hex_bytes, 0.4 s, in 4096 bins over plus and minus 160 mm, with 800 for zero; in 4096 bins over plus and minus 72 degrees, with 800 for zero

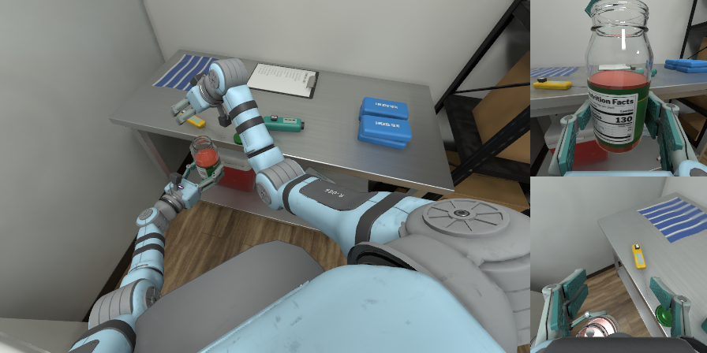R -206 405 522, -57 68 45, 66 7 74, 97. L -179 561 432, 48 11 87, 88 0 -48, 74. Camera 600, 0 82 57, 100 0 0

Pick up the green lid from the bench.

5A2B5B8BE76C7538592A180080080080080080076F
